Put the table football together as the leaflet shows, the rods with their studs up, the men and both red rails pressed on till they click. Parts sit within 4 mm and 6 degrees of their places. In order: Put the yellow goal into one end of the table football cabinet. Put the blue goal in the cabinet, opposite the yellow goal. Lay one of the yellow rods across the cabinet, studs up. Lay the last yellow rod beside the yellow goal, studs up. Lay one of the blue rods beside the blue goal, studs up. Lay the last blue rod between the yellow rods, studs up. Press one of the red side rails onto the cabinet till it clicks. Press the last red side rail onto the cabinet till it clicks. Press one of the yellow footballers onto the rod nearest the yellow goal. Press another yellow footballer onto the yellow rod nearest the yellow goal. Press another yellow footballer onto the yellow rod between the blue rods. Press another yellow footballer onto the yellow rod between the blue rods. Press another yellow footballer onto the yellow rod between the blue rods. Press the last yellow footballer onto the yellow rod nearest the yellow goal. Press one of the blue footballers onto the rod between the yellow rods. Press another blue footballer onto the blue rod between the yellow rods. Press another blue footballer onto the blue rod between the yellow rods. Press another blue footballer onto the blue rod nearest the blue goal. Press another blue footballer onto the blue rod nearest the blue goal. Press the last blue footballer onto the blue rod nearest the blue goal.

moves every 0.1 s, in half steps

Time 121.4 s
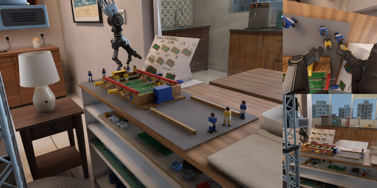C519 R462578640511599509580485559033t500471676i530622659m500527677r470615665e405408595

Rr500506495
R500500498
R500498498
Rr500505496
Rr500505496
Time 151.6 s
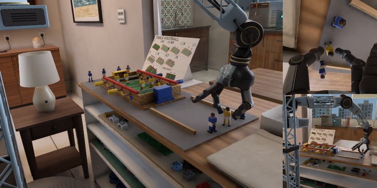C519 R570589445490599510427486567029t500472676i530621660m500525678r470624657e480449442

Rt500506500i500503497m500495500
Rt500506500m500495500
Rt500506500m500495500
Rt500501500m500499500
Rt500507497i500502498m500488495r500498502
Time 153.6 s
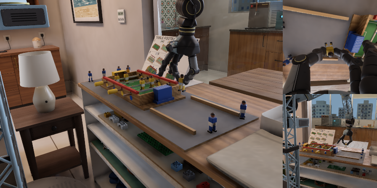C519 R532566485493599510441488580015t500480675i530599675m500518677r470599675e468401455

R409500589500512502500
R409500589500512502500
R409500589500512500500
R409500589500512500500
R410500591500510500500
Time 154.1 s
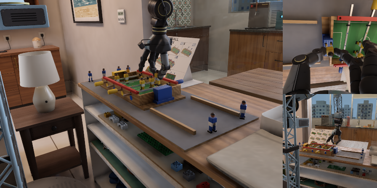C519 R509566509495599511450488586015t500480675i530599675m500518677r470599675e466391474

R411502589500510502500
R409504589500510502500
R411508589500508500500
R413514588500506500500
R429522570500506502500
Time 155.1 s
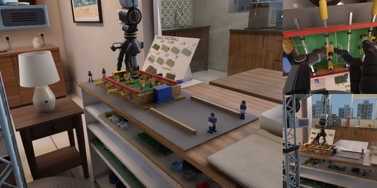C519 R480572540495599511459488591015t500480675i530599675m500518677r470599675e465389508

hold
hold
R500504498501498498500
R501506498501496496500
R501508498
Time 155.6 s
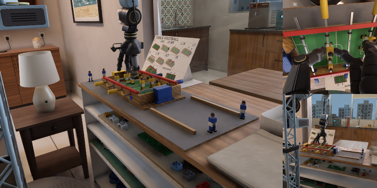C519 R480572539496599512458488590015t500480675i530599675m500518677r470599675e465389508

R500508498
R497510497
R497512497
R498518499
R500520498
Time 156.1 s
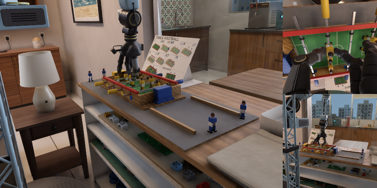C519 R480575539496599512458488590015t500480675i530599675m500518677r470599675e466392509

R500524498
R498526499
R496528499
R498526500
R498522499
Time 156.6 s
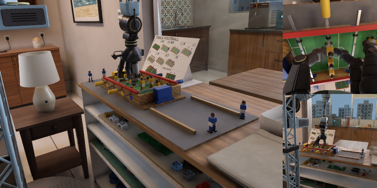C519 R480582539496599512458488590015t500480675i530599675m500518677r470599675e470398511

R498518499
R500512498
R498510499
R498510499
R498510499
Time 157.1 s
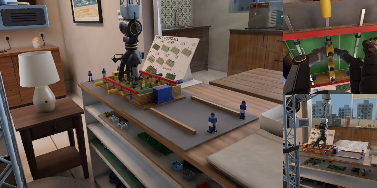C519 R480585539496599512458488590015t500480675i530599675m500518677r470599675e471400512

hold
R498506499
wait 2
Rt500509497i500499500m500486495
R498504499t500501500i500499500m500499500
R498502499t500499500i500501500m500501500
R498502499i500501500
R498500499t500499500
R498496499t500499500m500500499
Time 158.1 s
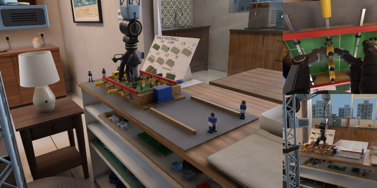C519 R480585539496599512458488590020t500478676i530600675m500521678r470599675e471400512

R498474499t500495500i500501499m500504500r500502499
R497446503t500493500i500513492m500506500r500513492
R496414516500502500500i500515491r500519488
R491402535500506500500i500516489r500518487
R488426573500510500500t500499500i500512491m500501500r500512491e456456544
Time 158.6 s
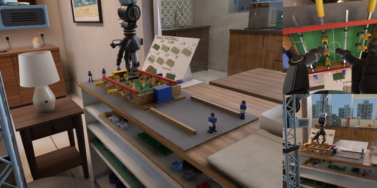C519 R480566544497599512460488591032t500471676i530615665m500527678r470618663e462386510

R485462609500514500500i500509492r500508493e470490584
R484490630500516502500i500507494e479516604
R482498631500518502500r500502498e482526606
R481500627500518500500r500505496
R483500626502518500500
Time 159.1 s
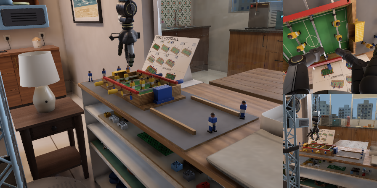C519 R476563578498599512475488596032t500471676i530624658m500527678r470623658e451383534

R481502629502518500500i500501499r500503497
R483502626502520500500
R483502628502520500500
R482502629502518500500
R481502627502516500500
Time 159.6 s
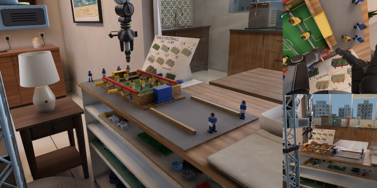C519 R471563612499599513493487599032t500471676i530624657m500527678r470625657e439388557

R482508624502514500500
R484536607502512500500
R487566584502510500500
R493572545502506500500
R498558515
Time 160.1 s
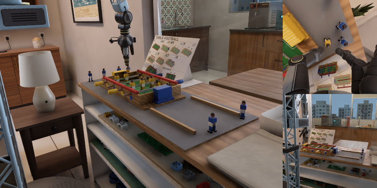C519 R468576635500599513502487599032t500471676i530625657m500527678r470625657e433402576

R499532496
R499512496
hold
hold
R499502496
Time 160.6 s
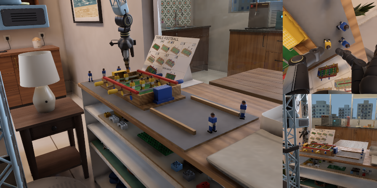C519 R469578635500599514501486599032t500471676i530625657m500527678r470625657e434406577

hold
R499502496
hold
hold
hold
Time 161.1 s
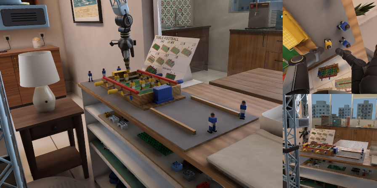C519 R469578634500599514501486599032t500471676i530625657m500527678r470625657e435406576

R500514498500504500500
R500528498
R498538499500504500500
R498540499500504498500
R497534497
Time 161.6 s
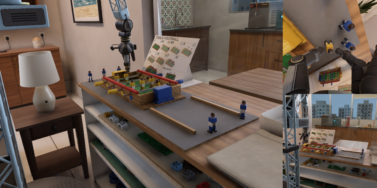C519 R469586634501599514505486599032t500471676i530625657m500527678r470625657e436411579

R497526497
R498512500
R498504499
hold
hold
hold
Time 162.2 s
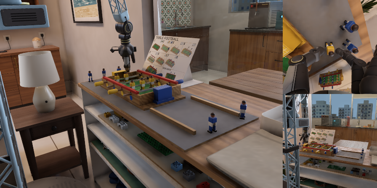C519 R469589634501599514505486599032t500471676i530625657m500527678r470625657e436414580

hold
R498500500
R496500501
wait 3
Rt500503500m500498500
Rt500505500m500496500
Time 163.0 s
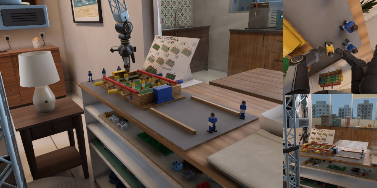C519 R469589634501599514505486599030t500472676i530625657m500526678r470625657e436414580

Rt500505500
Rt500505500m500496500
Rt500505500m500496500
Rt500505500m500496500
Rt500505500m500496500
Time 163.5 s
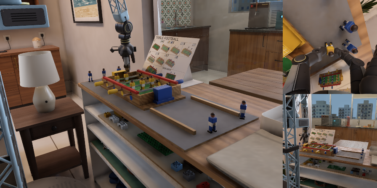C519 R469589634501599514505486599019t500479676i530625657m500521678r470625657e436414580

Rt500503499m500496499r500499501
Rt500509496i500494505m500485494r500494505
Rt500516493i500493506m500474489r500493506
R498490500500506502500t500517492i500492506m500472487r500492506
R498474500499518502500t500518493i500492506r500492506
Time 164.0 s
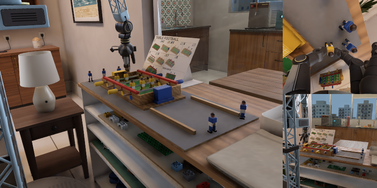C519 R469587634501599514508486599015t500481675i530617663m500519677r470617663e436413580

R499456496497536503500i500492506r500492506e474490513
R499442494497556505500i500492505r500492505e459480519
R501436487495570505500i500492505r500492505e454478520
R505440478493576506500i500492505r500492505e452482521
R509450469493578506500t500518492i500492505r500492505
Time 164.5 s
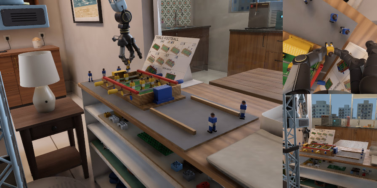C519 R470572631502600509561492579015t500481675i530605671m500519677r470605671e423402582

R510460460495580503500i500492505r500492505
R513470455494582501500i500492504r500493504
R512480451494582501500
R512488449494582500500
R513492447494582500500i500498501
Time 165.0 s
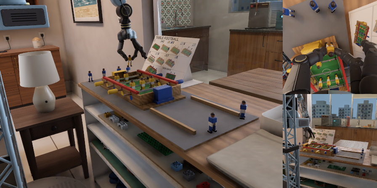C519 R473566618504600502599496515015t500481675i530596676m500519677r470597676e411397586

R513496447495582497500e475540538
R515500445495582497500e479546538
R515504445497580495500e483550537
R516506440497580495500
R517510438496576493500
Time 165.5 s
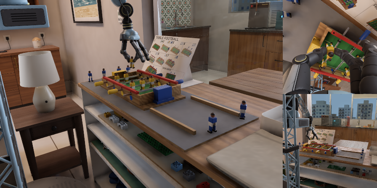C519 R478566603505600495582492443015t500481675i530595676m500519677r470597676e403401592

R517514438496572493500
R514524449496558493500
R509528471499540494500
R503524487499522496500
R500512494
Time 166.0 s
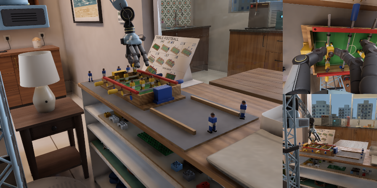C519 R481572594507599490553488416015t500481675i530595676m500519677r470597676e402409596

hold
hold
hold
R496506501500500500500
R496512501500502502500
R498514499
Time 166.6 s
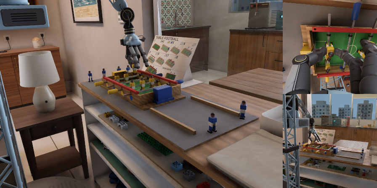C519 R480573594506599490553488416015t500481675i530595676m500519677r470597676e402410597

R500514498
R498516499
R496520499
R498524499
R498526499
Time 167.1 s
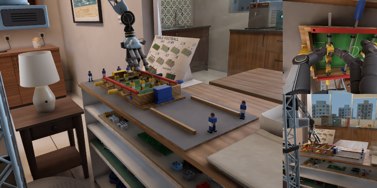C519 R480578594506599490552488416015t500481675i530595676m500519677r470597676e404413597

R498528499
R498526499e518550514
R500520498
R498516499
R498512499
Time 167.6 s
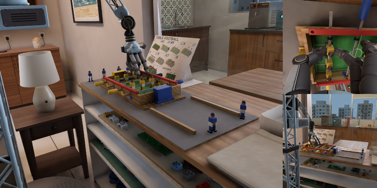C519 R480584594506599490552488416015t500481675i530595676m500519677r470597676e406418599

R498510499
R500510498
R500510498
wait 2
R500506498t500513495m500479492
R500504498t500504499m500493498
R500502498t500499500m500500501
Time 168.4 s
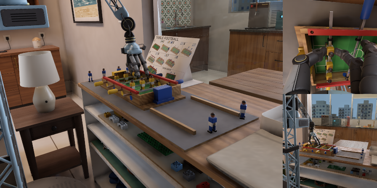C519 R480585594506599490552489416016t500481675i530595676m500520677r470597676e407419599

Rm500501500
R500500498t500499500
R500496498m500500499
R498474499t500497500m500502500
R498448500t500493500i500510495m500505500r500509495
R497414505t500492500i500517491m500506500r500516490
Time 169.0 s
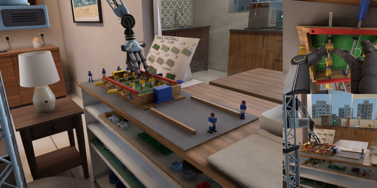C519 R480579594506599490552488416024t500477675i530597676m500523678r470598675e405414598

R494400516500498500500t500495500i500519489m500503500r500516490e461468500
R485422553500492500500i500515490r500516489
R477458595500486500500i500511492r500513490
R473488619498480499500i500509493r500510492
R471498621498478499500i500506494
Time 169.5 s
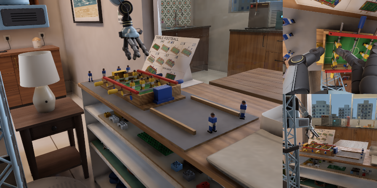C519 R477563612507599491560488421032t500472676i530620661m500527678r470622659e390408599

R469500620500476498500i500504496e476566535
R470502617500474498500e483566531
R471502619500476498500e491568529
R472508615502478500500e501572529
R478538590502482500500
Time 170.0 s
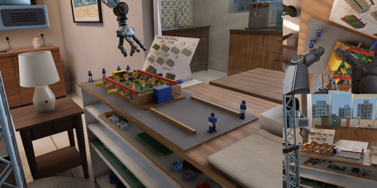C519 R469563643510599491575486436032t500472676i530624657m500527678r470624657e379419606

R483570562502486500500
R491574531
R498558509502498500500
R499530496
hold
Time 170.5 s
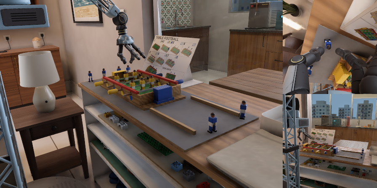C519 R467578652511599491579486441032t500472676i530624657m500527678r470624657e381432610

hold
hold
hold
hold
R499514496502496500500
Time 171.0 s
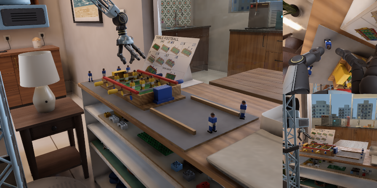C519 R467578652511599492580486441032t500472676i530624657m500527678r470624657e381431610

R499528494502494500500
R499538494500494500500
R500538498500494500500
R498536499
R498528499500498500500
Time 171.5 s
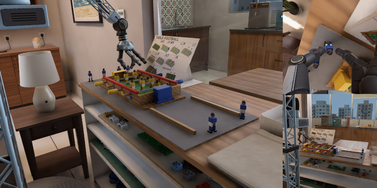C519 R467588652511599493582487445032t500472676i530624657m500527678r470624657e384437611

R498514500
hold
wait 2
Rt500503500m500498500
Rt500504500m500496500
hold
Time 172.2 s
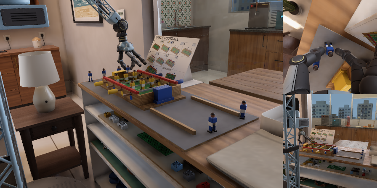C519 R467589652511599493583487445027t500474675i530624657m500524678r470624657e384438611

Rt500504500m500496500
Rt500504500m500496500
Rt500504500
Rt500504500m500496500
Rt500499500m500499500
Rt500506498i500497503m500489496r500497502
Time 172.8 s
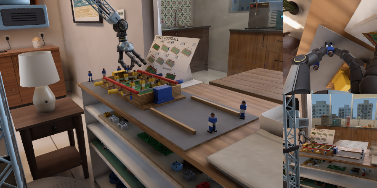C519 R467589652511599493583487445019t500478676i530624657m500521678r470624657e384438611

Rt500513495i500493506m500479491r500493506
Rt500518492i500493506m500473488r500492506
Ri500492506m500475489r500492506
R500488498t500518493i500492506m500475489r500492506
R499464496502502500500i500492506r500492505
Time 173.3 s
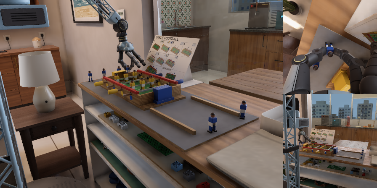C519 R467588652511599493583487445015t500480675i530615665m500518677r470614665e384437611

R501434489502506500500i500492505r500492505e507482494
R506408474500508500500i500492505r500492505e505462488
R512408449500512500500i500492505r500492505
R525420421500514500500i500492505r500492505
R534444398500516502500i500493504r500492504
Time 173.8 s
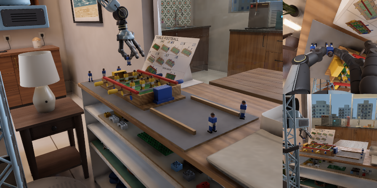C519 R470567642511599493578487438015t500480675i530603673m500518677r470602673e381419606

R537464387500518502500
R536482383500518500500e560486483
R536490383498518500500r500497501e561498486
R536496383498518500500e569504486
R537502381500518502500e576506482
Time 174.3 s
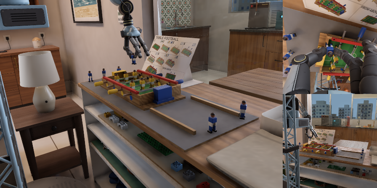C519 R480562612509599492567488426015t500480675i530598675m500518677r470595676e392407598

R538506381500518500500e579508480
R536508383500516500500e581512479
R535516388500514500500
R534526390500512500500
R525536413498510500500
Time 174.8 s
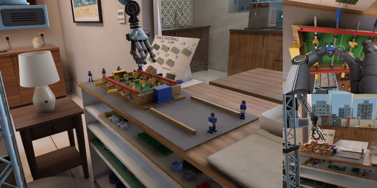C519 R491566581507599491556489418015t500480675i530598675m500518677r470594676e411402589

R514542451498508500500
R504536483
R499518496
hold
hold
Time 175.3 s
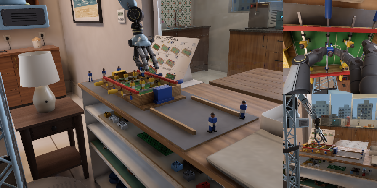C519 R493572575507599490553488416015t500480675i530598675m500518677r470594676e418406588

hold
R498504499504496501500
R500504498507494502500
R499504496
R498506499
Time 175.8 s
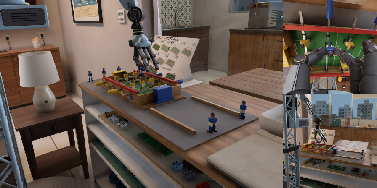C519 R493573575506600493555491417015t500480675i530598675m500518677r470594676e421405585

R496510501
R498514499
R499518496
R498520499
R498524499
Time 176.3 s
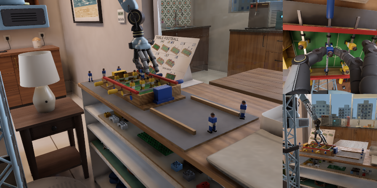C519 R493576575506600493555491417015t500480675i530598675m500518677r470594676e423407585

R500526498
R500528498
R498526499
R498522499
R500516498e509546518
